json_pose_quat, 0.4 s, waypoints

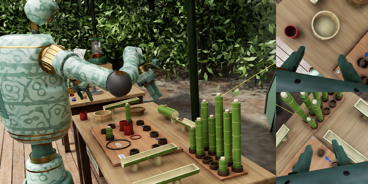R 428 -387 289, 30 -37 -88, -78 -62 0, 45. L 386 297 170, 39 11 -91, 28 -96 1, 76. Base. Camera -401 -1567 660, 51 83 -23, 84 -54 -8
{"right": {"position": [0.428, -0.387, 0.289], "rotation": [0.104, 0.873, -0.422, 0.222], "gripper": 0.045}, "left": {"position": [0.386, 0.297, 0.170], "rotation": [0.026, -0.969, -0.140, -0.204], "gripper": 0.076}, "base": [0.000, 0.000, 0.000]}

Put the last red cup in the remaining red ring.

{"right": {"rotation": [0.105, 0.873, -0.422, 0.222]}, "left": {"position": [0.371, 0.402, 0.130], "rotation": [0.030, -0.968, -0.137, -0.206]}}
